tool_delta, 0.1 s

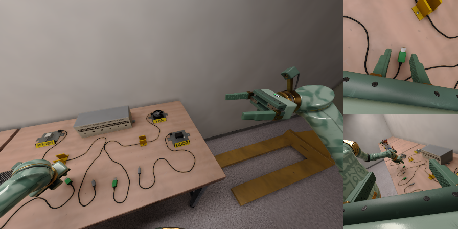R 200 212 282, -100 8 1, 2 15 99, 110. L -500 547 187, -41 88 26, 51 -1 86, 39. Base. Camera 616, 0 67 75, 100 0 0

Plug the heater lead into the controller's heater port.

R500500500 L501497501500501501500 B500500500
